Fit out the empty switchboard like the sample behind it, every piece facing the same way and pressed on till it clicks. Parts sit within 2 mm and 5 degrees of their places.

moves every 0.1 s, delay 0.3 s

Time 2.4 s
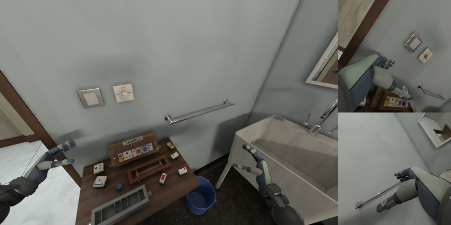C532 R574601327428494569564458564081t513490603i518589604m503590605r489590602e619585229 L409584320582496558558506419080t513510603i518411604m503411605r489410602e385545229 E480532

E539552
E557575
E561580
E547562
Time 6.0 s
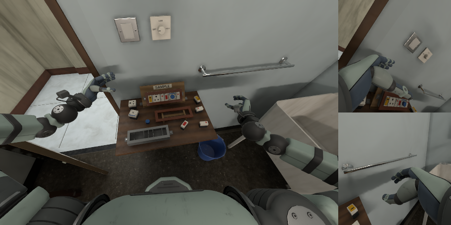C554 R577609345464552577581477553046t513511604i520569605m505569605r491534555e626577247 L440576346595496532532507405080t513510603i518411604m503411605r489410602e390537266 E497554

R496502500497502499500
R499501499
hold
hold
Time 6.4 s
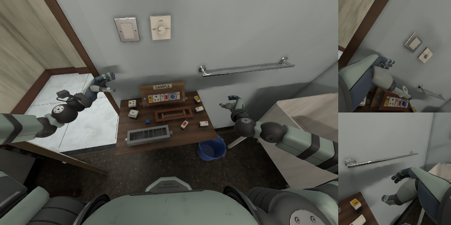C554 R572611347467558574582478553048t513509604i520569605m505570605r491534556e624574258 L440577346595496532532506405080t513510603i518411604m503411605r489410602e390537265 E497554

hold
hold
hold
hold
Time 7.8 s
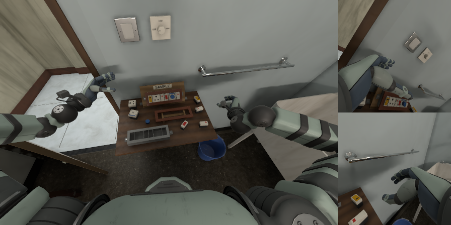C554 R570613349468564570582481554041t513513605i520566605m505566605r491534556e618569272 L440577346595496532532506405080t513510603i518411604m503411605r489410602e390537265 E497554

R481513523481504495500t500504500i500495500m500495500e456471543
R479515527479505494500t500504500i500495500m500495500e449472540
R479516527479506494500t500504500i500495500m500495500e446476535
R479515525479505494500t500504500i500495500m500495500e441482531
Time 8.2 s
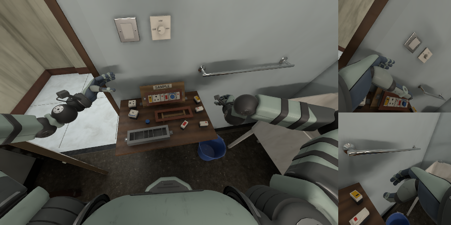C554 R566616354473574561583486554031t513517605i520560605m505560605r491534556e608562286 L440576346595496532532507405080t513510603i518411604m503411605r489410602e389537266 E497554

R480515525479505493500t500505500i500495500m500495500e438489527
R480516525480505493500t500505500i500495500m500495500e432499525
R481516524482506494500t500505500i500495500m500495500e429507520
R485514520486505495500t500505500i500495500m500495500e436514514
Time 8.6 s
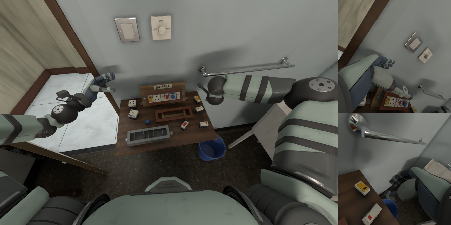C554 R557625366486593533587496549019t513522605i520553605m505553605r491534556e578550304 L440577346595496532532506405080t513510603i518411604m503411605r489410602e390537265 E497554

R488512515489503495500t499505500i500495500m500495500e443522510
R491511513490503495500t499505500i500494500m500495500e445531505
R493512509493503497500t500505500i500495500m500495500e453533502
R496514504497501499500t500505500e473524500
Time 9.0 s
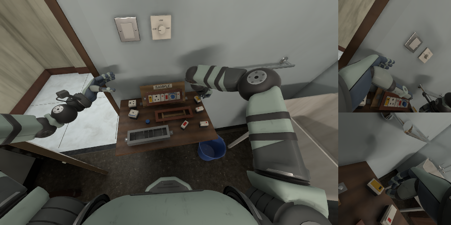C554 R550631375497600509590499543007t513528605i520548606m505547606r491534556e551555310 L440577346595496532532506405080t513510603i518411604m503411605r489410602e391537265 E497554

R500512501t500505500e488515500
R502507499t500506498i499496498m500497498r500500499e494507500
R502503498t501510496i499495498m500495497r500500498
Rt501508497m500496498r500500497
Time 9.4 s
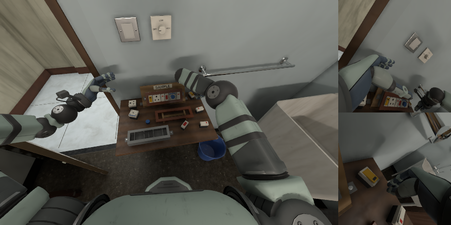C554 R547637379501600500591499541000t513533605i520543606m505542606r491534556e539565311 L440577346595496532532506405080t513510603i518411604m503411605r489410602e391537265 E497554

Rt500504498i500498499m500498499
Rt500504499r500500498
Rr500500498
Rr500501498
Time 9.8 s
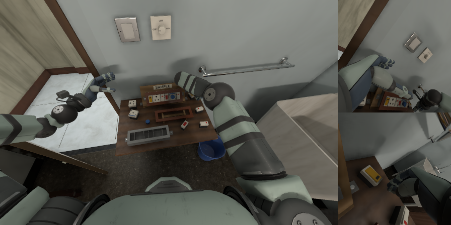C554 R547639379501600500591499541000t513536604i520541605m506541605r491534553e538565311 L440577346595496532532507405080t513510603i518411604m503411605r489410602e390537265 E497554

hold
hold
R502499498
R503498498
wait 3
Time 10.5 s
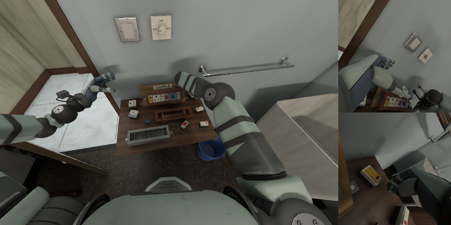C554 R547639379501600500591499540000t513535604i520542605m506542605r491535551e539565311 L440577346595496532532506405080t513510603i518411604m503411605r489410602e390537265 E497554

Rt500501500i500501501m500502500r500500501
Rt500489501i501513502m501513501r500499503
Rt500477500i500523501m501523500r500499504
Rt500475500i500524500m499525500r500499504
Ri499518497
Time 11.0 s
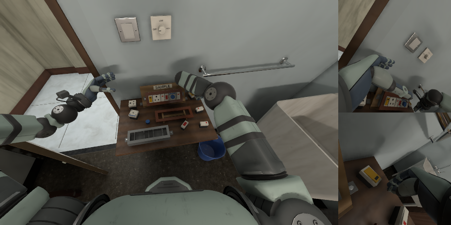C554 R548639379501600500591499540000t513535605i521543606m506543605r491535551e539565311 L440577346595496532532507405080t513510603i518411604m503411605r489410602e390537265 E497554

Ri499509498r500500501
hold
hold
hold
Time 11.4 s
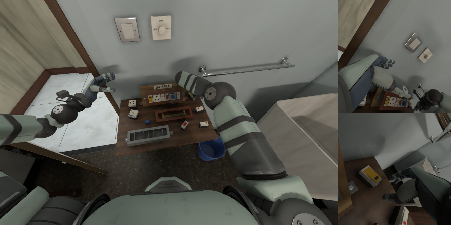C554 R548639379501600500591499540045t513511605i521568606m505569606r491533555e539565311 L440577346595496532532507405080t513510603i518411604m503411605r489410602e390537265 E497554

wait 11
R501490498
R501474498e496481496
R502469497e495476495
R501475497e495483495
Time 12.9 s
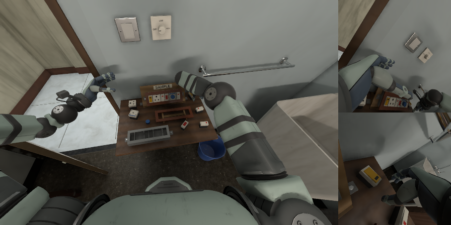C554 R548638379501600500591499540049t513509605i520569605m505570605r491533555e539565311 L440577346595496532532506405080t513510603i518411604m503411605r489410602e390537265 E497554

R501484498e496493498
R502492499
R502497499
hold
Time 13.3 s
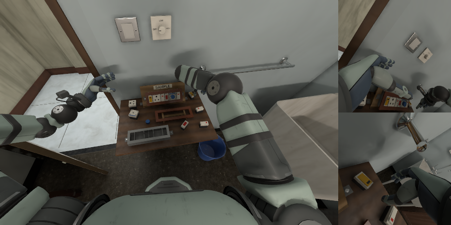C554 R548627379501600500591499540049t513509605i520569605m505570605r491533555e538555309 L440577346595496532532507405080t513510603i518411604m503411605r489410602e390537265 E497554

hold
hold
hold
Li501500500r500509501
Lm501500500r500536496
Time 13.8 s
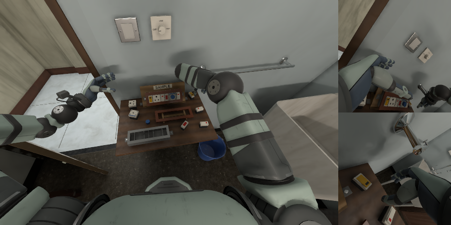C554 R548626379501600500591499540049t513509605i520569605m505570605r491533555e538554309 L440577346595496532532507405080t513510603i518411604m503411605r489410602e390537265 E497554

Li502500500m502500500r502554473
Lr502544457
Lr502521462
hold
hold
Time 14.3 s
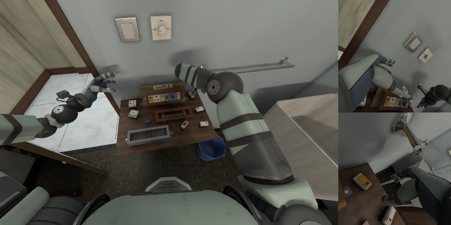C554 R548626379501600500591499540049t513509605i520569605m505570605r491533555e538554309 L440577346595496532532507405080t513510603i519411604m505411605r490457588e390537265 E497554

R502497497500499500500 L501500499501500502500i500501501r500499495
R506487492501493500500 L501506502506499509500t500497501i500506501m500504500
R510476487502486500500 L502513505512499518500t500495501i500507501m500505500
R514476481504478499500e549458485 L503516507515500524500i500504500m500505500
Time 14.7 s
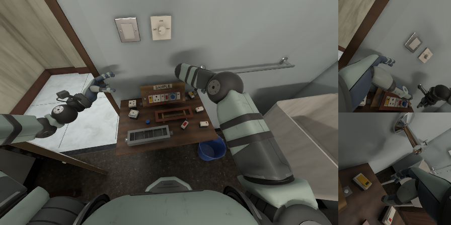C554 R548626379501600500591499541049t513509605i520569605m505570605r491533555e538554308 L440577346595496532532507405080t513511603i520411604m505411605r491467559e390537265 E497554

R515482477505473498500e557464480 L503518507517500527500t500496501i500499499m500505500
R515485474505470497500 L502520508518502528500t500496500i500497498
R516485473505468497500 L501522509518504530500t500497500i500497498
R517486472505467496500 L502522509518506531500i501497498
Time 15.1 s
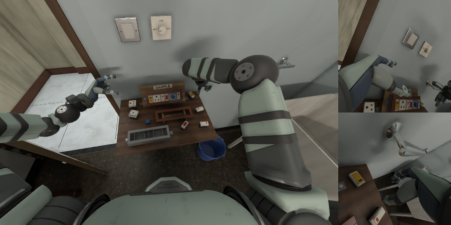C554 R552618374502600503582497558049t513509605i520569605m505570605r491533555e552539304 L440582348593513533529528408076t513506604i519420607m505415605r491466555e392539269 E497554

R517486472505468495500 L503522510517507531500i501496498e505509513
R517486472504468494500 L503522510516509531500t500495501i500494499m500503500
R517486472504468493500 L502522509515510531500t499500500i500492498m500501500
R518486472504468492500e561519451 L502522509513512531500t500501500i500497498
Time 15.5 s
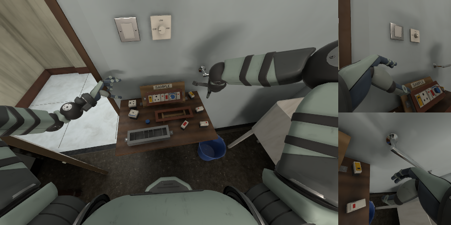C554 R559611362503599514540486590049t513509605i520569605m505570605r491533555e583526286 L440594353580547537500562422070t513502604i520421607m505418605r491466555e395543277 E497554

R519486473504468492500e558531449 L503522509512513532500i500501499m500499500
R518486473504469491500e554546451 L503523510510514532500i500503500
R516486474504470490500e547562459 L503523509509515531500i500502500
R513489480503475492500e532561474 L503523510507517531500
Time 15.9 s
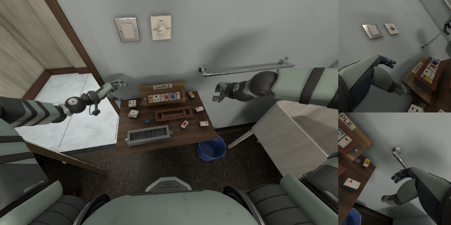C554 R565606353505598521499479598049t513509605i520569605m505570605r491533555e602529271 L440604358562569538463569438071t513501605i520415606m505420605r491466555e400544283 E497554

R509493486502483494500e517546488 L502524510505517531500
R505496492501492496500 L501523510503517530500
L501522509502516528500
L501516506501513522500
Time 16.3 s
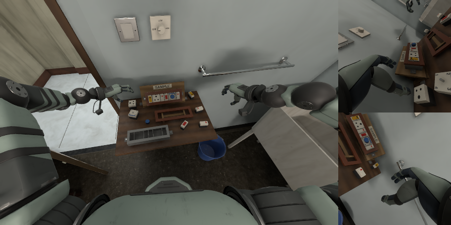C554 R571599342506595530452476585049t513509605i520569605m505570605r491533555e623558252 L440616363529588538418543463071t513502605i520419606m505419605r491466555e414543293 E497554

R500499498500500500500 L501509503500508514500
L500504501500504507500
L499502499500502503500
L499501499
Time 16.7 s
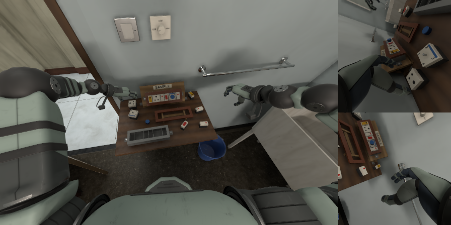C554 R572599341507595531448477582049t513509605i520569605m505570605r491533555e623560251 L440625366505593537402512482071t513502605i520419605m505419605r491466555e424544297 E497554

hold
hold
hold
hold
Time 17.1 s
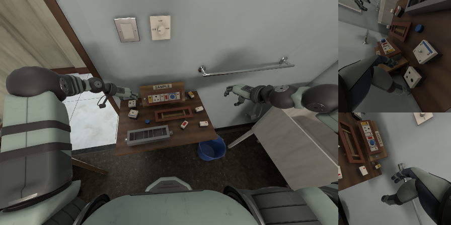C554 R573599341506595531448477582049t513509605i520569605m505570605r491533555e624560251 L440626367500593537401505487071t513502605i520419605m505419605r491466555e427544298 E497554

R499499499
R497499499 L499498497
R497499499
hold
hold
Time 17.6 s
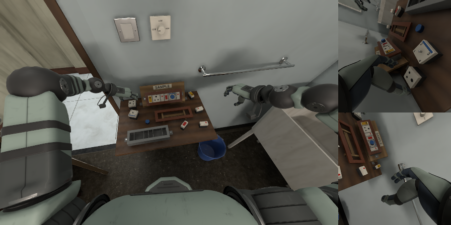C554 R572599341506595531448477582049t513509605i520569605m505570605r491533555e623559252 L440626367500593537401505487071t513502605i520419605m505419605r491466555e426544298 E497554

L500503502493500500500m500501500
L500507505486500500500t500497500i500503500m500504500
L499511507482500499500t500496500i500504500m500505500
L500512508482500499500t500496500i500504500m500505500
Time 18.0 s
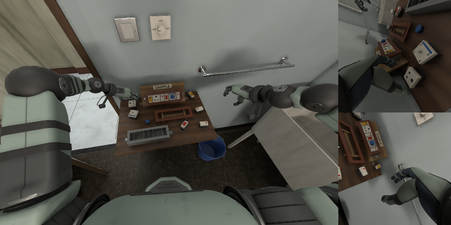C554 R572599341507595531448477582049t513509605i520569605m505570605r491533555e623559252 L440626367500593536401505487071t513502605i520419605m505419605r491466555e427544298 E497554

L499515507484500500500t500496500i500504500m500505500
L497517505487500500500t500496500i500504500m500505500
L495515501492499500500t500496500i500504500m500505500
L498510498t500496500i500504500m500505500
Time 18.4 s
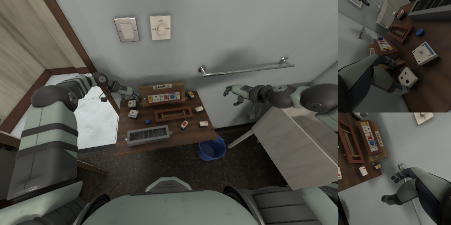C554 R572599341507595531448477582049t513509605i520569605m505570605r491533555e623559251 L441632370501600507401502486061t513498605i519424605m505425605r491466555e420567302 E497554

L501505498t500496500i500504500m500505500
L501502498t500496500i500504500m500505500
L500501498t500496500i501504500m500505500
Lt500496500i501505500m500505500
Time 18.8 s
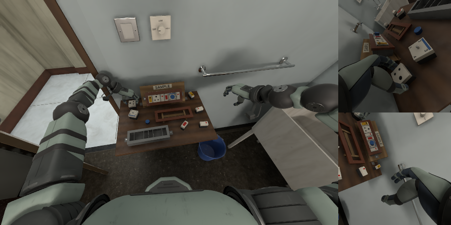C554 R572599341506595531448477582049t513509605i520569605m505570605r491533555e623559251 L439638370501600500401501485052t513494605i519428605m505431605r491466555e419577302 E497554

Lt500496500i500505500m500505500
Lt500501500i500505500m501500500
Li500506500m500499500
Lt500496499i500502499m500503499
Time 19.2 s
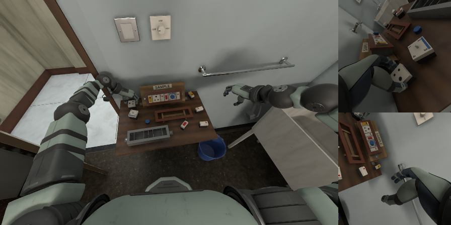C554 R572599341506595531448477582049t513509605i520569605m505570605r491533555e623559252 L439638371501600500401501485043t513490605i520433605m505435605r491466555e420578302 E497554

Lt501486498i499504499m500507498r500500498
Lt501478497i499507499m500510498
Lt501479497i499509499m500510498r500500498
Lt501479496i499511498m499512497r500500498
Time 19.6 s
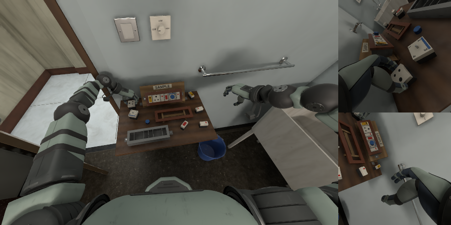C554 R572599341506595531448477582049t513509605i520569605m505570605r491533555e623559252 L439638371500600500401501485041t513490604i520436605m505437605r491466555e419578302 E497554

Lr500500498
Lr500500498
Lt501479496r500500498
hold
Lr500499498
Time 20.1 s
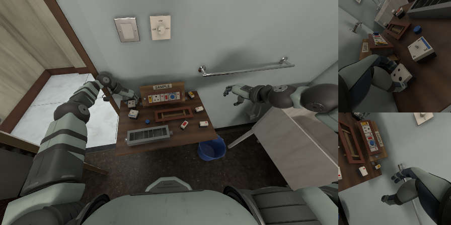C554 R572599341506595531448477582049t513509605i520569605m505570605r491533555e623559252 L439638371501600500401501485040t513489604i520437605m505437605r491466552e420578302 E497554

L501499497
hold
Lr500499498
L499499498
hold
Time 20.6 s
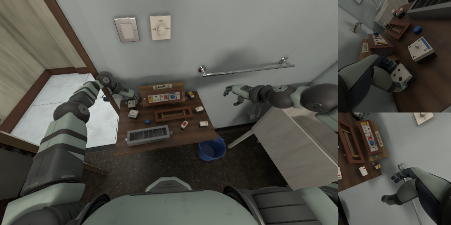C554 R572599341506595531448477582049t513509605i520569605m505570605r491533555e623559252 L440638370501600501401501486040t513489604i520437605m505437605r491465549e420578302 E497554

L499490498501500500500
L500473497503500500500
L502466494507503500500
L504471489512506500500e507452497
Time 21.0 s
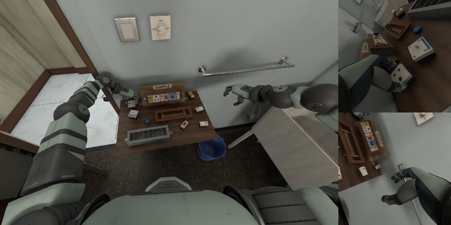C554 R572599341506595531448477582049t513509605i520569605m505570605r491533555e623559251 L439637370501600501401501486040t513489604i520437605m505437605r491464547e419576302 E497554

L504477485514508501500e514447496
L504480481515511502500
L507490474514517504500
L509497467512523506500e525469494
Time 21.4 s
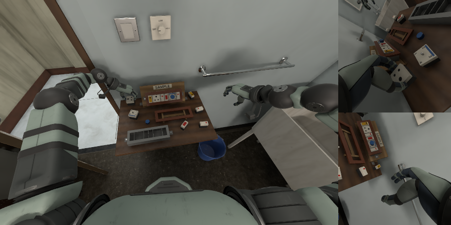C554 R572599341507595531448477582049t513509605i520569605m505570605r491533555e623559252 L441624368501599517400502493040t513489604i520437605m505437605r491464547e422555301 E497554

L511500462506527508500e522476494
L512500460501529509500e522480493
L513500459499530510500e527483494
L513499459499530510500e531483493
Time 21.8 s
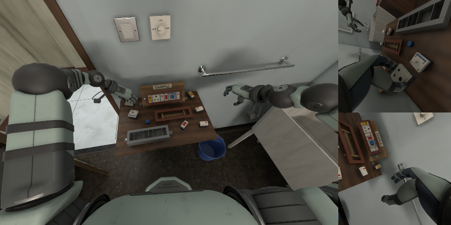C554 R572599341506595531448477582049t513509605i520569605m505570605r491533555e623559252 L445621355501594533403492525040t513489604i520437605m505437605r491464547e433540298 E497554

L514499460500529510500e535484491
L513499461499529509500e537486488
L512500461497529509500e534488487
L511500464493528508500e524490488
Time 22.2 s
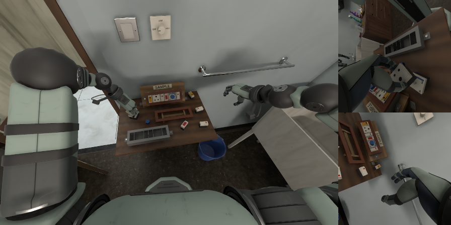C554 R572599341507595531448477582049t513509605i520569605m505570605r491533555e623559252 L450622340501595532422480560040t513489604i520437605m505437605r491464547e443533295 E497554

L510499470486524506500e509499498
L509499475480521504500e499510508
L507502477480520503500e499515512
L506504480485517502500e503513509
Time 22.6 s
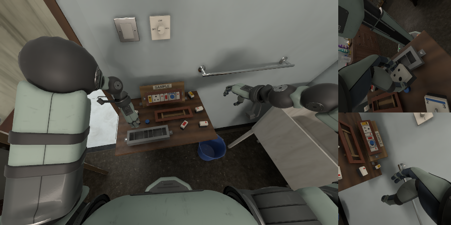C554 R572599341506595531448477582049t513509605i520569605m505570605r491533555e623559252 L456622323501598521460481590040t513489604i520437605m505437605r491464547e458527290 E497554

L505506485492512501500e507509505
L503508490497506500500e507506502
L501507494500502500500e503503502
L499506498t500479496e499502502
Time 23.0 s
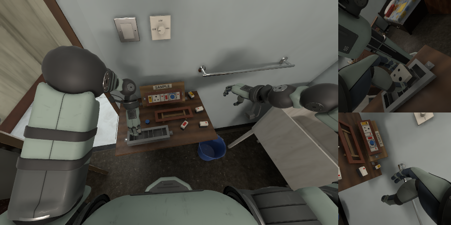C554 R572599341507595530448477582049t513509605i520569605m505570605r491533555e623559251 L459624314500600499485501599040t513489604i520437605m505437605r491464547e460532292 E497554

L498504500
hold
L499501499
L500501498
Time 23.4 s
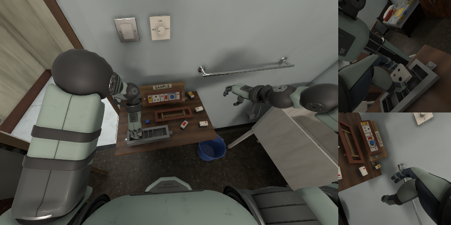C554 R572599341506595531448477582049t513509605i520569605m505570605r491533555e623559252 L459627313500600499487501599040t512489604i520437605m505437605r491464547e461533293 E497554

hold
L499500499
hold
hold
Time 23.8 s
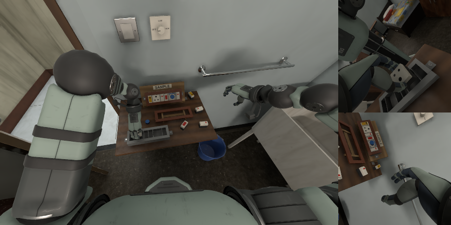C554 R572599341506595531448477582049t513509605i520569605m505570605r491533555e623559252 L459627313500600499486501599039t512489604i520437605m505437605r491464547e461533293 E497554

hold
hold
L499500499
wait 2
L498501501500500499500
L498503502501499498500
L499507501
L499510499
L499509499
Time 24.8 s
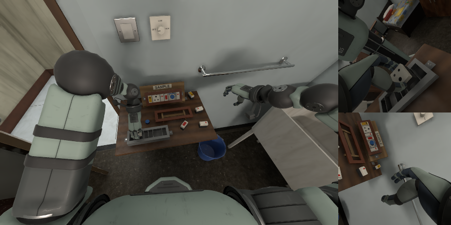C554 R572599341506595531448477582049t513509605i520569605m505570605r491533555e623559252 L459628313500600499486501599039t512489604i520437605m505437605r491464547e461534294 E497554

L499506499
L499503499
hold
hold
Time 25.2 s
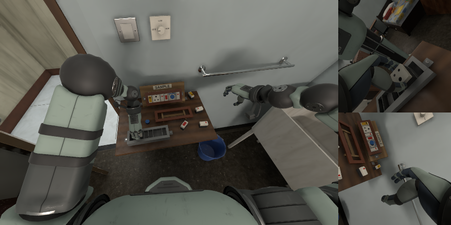C554 R572599341506595531448477582049t513509605i520569605m505570605r491533555e623559252 L459631314501600499486501599039t512489604i520437605m505437605r491464547e461536295 E497554

hold
L499502499500500498500t502474495i499512498m500514495
L498505499500500497500t504462488i498519495m500520492
L498507499t504458485i498521494m500522491
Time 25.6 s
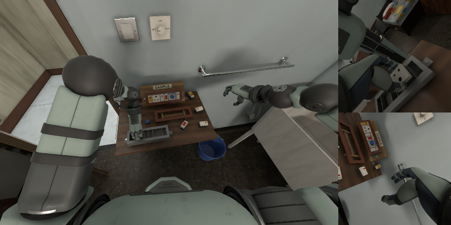C554 R572599341506595531448477582049t513509605i520569605m505570605r491533555e623559252 L459632314501600499485501599039t512489604i520437605m505437605r491464547e461537296 E497554

L498508499t505457484i498522494m500523491
L499510499
L499510499
L498510499
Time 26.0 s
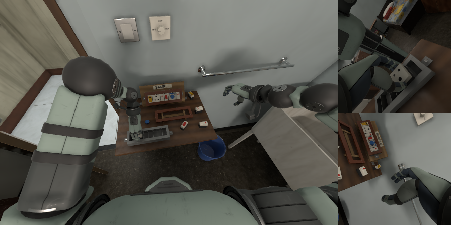C554 R572599341506595531448477582049t513509605i520569605m505570605r491533555e623559252 L459634314504600499485501599039t512489604i519437605m505438605r491464547e460538297 E497554

L498511499
L498512499
L498513499500500500500m497521492
L497510500
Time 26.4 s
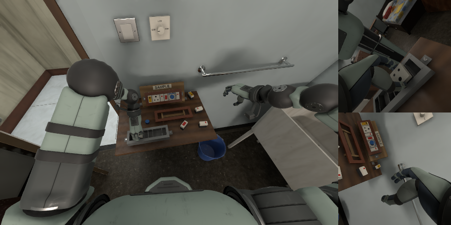C554 R572599341506595531448477582049t513509605i520569605m505570605r491533555e622559253 L458636314504600500485501599038t513489605i520438605m507438605r491464547e460540298 E497554

hold
hold
L498509500
hold
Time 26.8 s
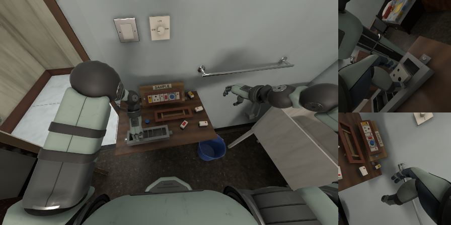C554 R572599342506595531448477582049t513509605i520569605m505570605r491533555e622558253 L458637314504600500485501599038t512489604i520438605m505438605r491464547e460541298 E497554

hold
L498504500t502477495i499511498m500512497
L498499500t500499500i500501500m500501500
R498499500 L498499501t500501500i500499500m500500499
L499496500501500499500m500500499
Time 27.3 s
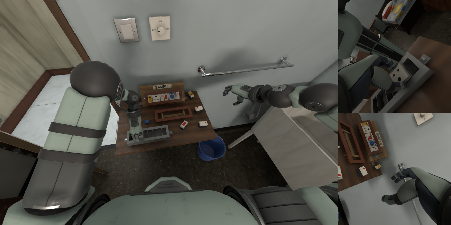C554 R572599342506595531448477582049t513509605i520569605m505570605r491533555e622558253 L458637315504600500486500599038t511489604i519438605m505438605r491464547e460541299 E497554

L501482499505499496500t500501500m500501500e495480490
L505468498508497492500t500501500i500501500m500501500e490467482
L523470501507488491500t500504500i500496500m500496500r500500501
L541481504504479491500t501505500i500492500m500492500r500501504
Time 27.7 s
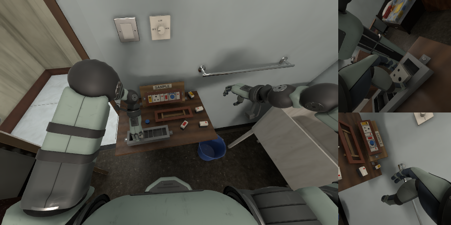C554 R572599341507595531448477582049t513509605i520569605m505570605r491533555e623558252 L459636314505600501485500599043t511490604i519434605m505435605r491464547e461540297 E497554

L551491508501475492500t501507500i500489500m500489500
L555498510499473493500t501507500i500489500m500489500r500501505
L556501510498473493500t501508500i500490500m500489500r500501504
L555500509498473493500m500494500r500501504
